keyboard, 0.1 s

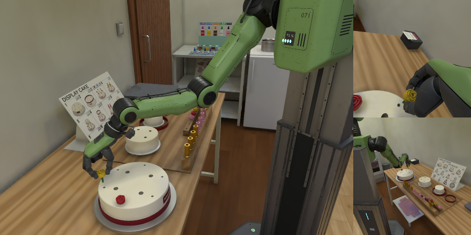R -260 529 690, 0 100 0, -95 0 -30, 20, tips 15 28 124, 24 63 125, 6 63 125, -10 43 56. Base. Camera 676, -1 44 90, 100 3 0

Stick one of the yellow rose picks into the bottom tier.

> f1 x15
